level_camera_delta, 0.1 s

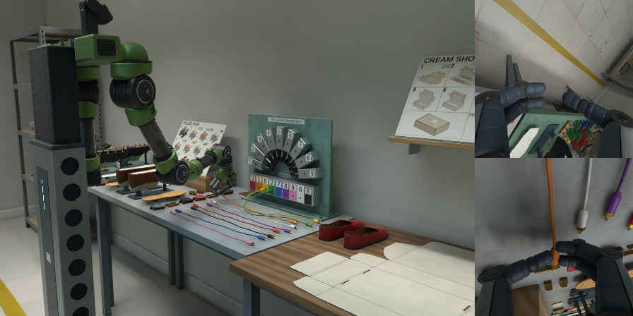R -96 534 2065, -31 94 11, -72 -15 -68, 3, tips 0 -9 125, 12 10 130, -12 12 131. L -915 423 2275, -39 88 26, -84 -46 29, 23, tips 0 20 130, 12 -19 130, -12 -19 130. Base. Camera 564, 0 17 99, 100 1 0

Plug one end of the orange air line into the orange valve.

R507487494500503499497t500515490i500485491m500484490 L500500500500500500501t500500500i500500500m500500500 B500500500
